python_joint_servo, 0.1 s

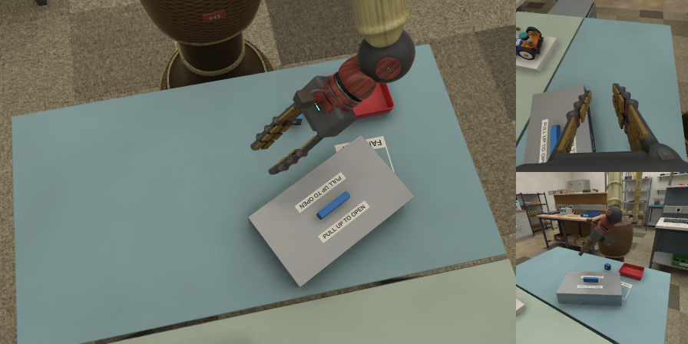R joints -19 29 31 84 -52 57 -43, 641 18 191, 13 -65 -75, -98 -18 -2, 45. Torso joints 304. Camera 873 -80 914, -27 8 -96, 28 96 1
arm.servo_j([-0.333, 0.506, 0.533, 1.465, -0.910, 0.988, -0.754])
arm.gripper.move(0.045)
torso.move(0.304)

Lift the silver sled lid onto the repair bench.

arm.servo_j([-0.350, 0.575, 0.483, 1.381, -0.840, 0.959, -0.876])
